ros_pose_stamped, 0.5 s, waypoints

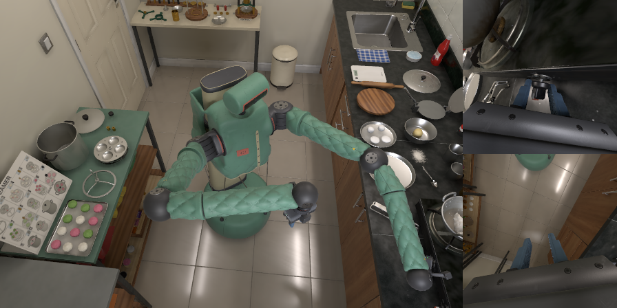R 678 -106 1134, 0 1 -100, 0 100 1, 34. L 1030 388 860, -13 78 -62, 60 -43 -67, 34. Base. Camera 1034 -556 2274, -54 27 -80, 48 88 -2
right_pose: {position: {x: 0.6778, y: -0.1057, z: 1.1342}, orientation: {x: 0.000, y: -1.000, z: -0.003, w: 0.001}}
right_gripper: {position: 0.0343}
left_pose: {position: {x: 1.0304, y: 0.3876, z: 0.8601}, orientation: {x: -0.842, y: -0.315, z: -0.081, w: 0.430}}
left_gripper: {position: 0.0344}
base: {forward: 0.0000, left: 0.0000, turn_left: 0.000}

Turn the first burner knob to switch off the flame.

right_pose: {position: {x: 0.6775, y: -0.1050, z: 1.1345}, orientation: {x: 0.000, y: -1.000, z: -0.003, w: 0.001}}
left_pose: {position: {x: 1.0303, y: 0.3868, z: 0.8611}, orientation: {x: -0.830, y: -0.305, z: -0.061, w: 0.462}}
left_gripper: {position: 0.0241}
base: {forward: 0.0000, left: 0.0000, turn_left: 0.001}
